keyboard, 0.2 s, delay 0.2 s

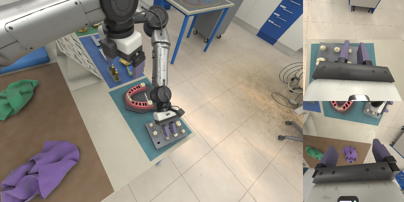R -43 276 318, 9 99 7, 80 -3 -60, 94. L 160 572 236, 33 59 -74, -91 -1 -41, 25. Base. Camera 676, 11 82 57, 99 -13 0

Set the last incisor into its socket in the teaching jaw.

L> f2
